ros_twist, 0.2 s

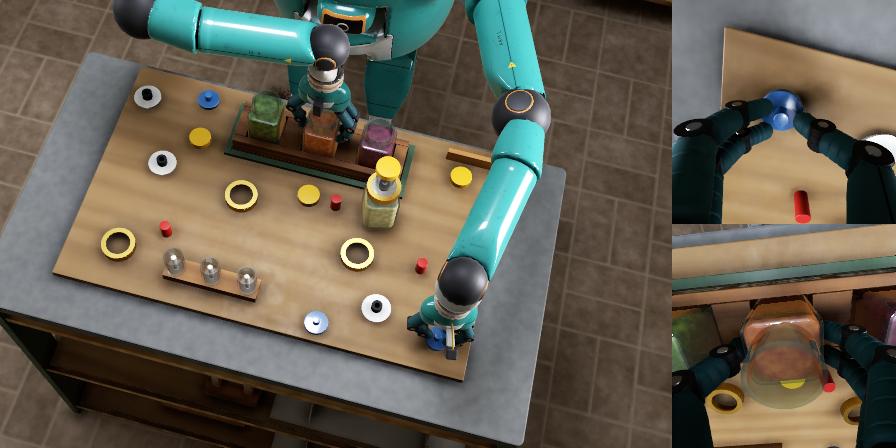R 374 21 104, -1 1 -100, 4 100 1, 56, tips 0 -37 145, 12 35 147, -12 37 147. L 685 309 45, 0 0 -100, 18 -98 0, 17, tips 0 17 144, 12 -17 145, -12 -17 146. Base. Camera 1229 186 1479, -44 -6 -90, -25 97 6

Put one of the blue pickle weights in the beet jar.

right_twist: {linear: {x: 0.001, y: 0.000, z: -0.002}, angular: {x: 0.00, y: 0.00, z: 0.00}}
right_gripper: {position: 0.041}
right_thumb: {thumb_x: 0.000, thumb_y: 0.000, thumb_z: 0.000}
right_index: {index_x: 0.000, index_y: 0.000, index_z: 0.000}
right_middle: {middle_x: 0.000, middle_y: 0.000, middle_z: 0.000}
left_twist: {linear: {x: 0.000, y: 0.000, z: 0.000}, angular: {x: 0.00, y: 0.00, z: 0.00}}
left_gripper: {position: 0.015}
left_thumb: {thumb_x: 0.000, thumb_y: 0.005, thumb_z: 0.004}
left_index: {index_x: 0.000, index_y: 0.005, index_z: -0.001}
left_middle: {middle_x: 0.000, middle_y: 0.000, middle_z: 0.000}
cmd_vel: {linear: {x: 0.000, y: 0.000}, angular: {z: 0.00}}
